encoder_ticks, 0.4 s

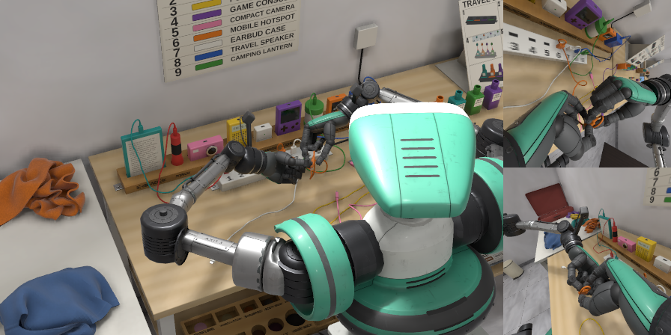R joints 79 47 -66 95 123 -64 8, 469 -29 170, -60 48 -63, 66 75 -6, 5, tips 15 32 124, 16 61 125, 6 44 75, -10 40 67, -21 39 59. L joints 93 47 -95 98 146 -47 53, 460 -26 156, -57 -82 -1, -56 38 73, 3, tips 18 -32 108, 18 -55 110, 6 -45 63, -10 -43 56, -22 -41 51. Torso joints 199. Base. Camera -654 649 1324, 67 -31 -67, -41 -91 1
2948,2579,1293,3131,3446,1318,2137,5,15,32,124,16,61,125,6,44,75,-10,40,67,-21,39,59,3108,2585,966,3163,3708,1518,2652,3,18,-32,108,18,-55,110,6,-45,63,-10,-43,56,-22,-41,51,199,0,0,2048

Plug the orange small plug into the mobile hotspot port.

2949,2579,1293,3131,3446,1318,2137,0,15,38,124,17,53,125,6,44,74,-10,40,66,-21,40,59,3108,2584,965,3163,3708,1518,2652,0,17,-39,102,21,-41,102,6,-44,63,-10,-43,55,-21,-41,51,199,0,0,2048
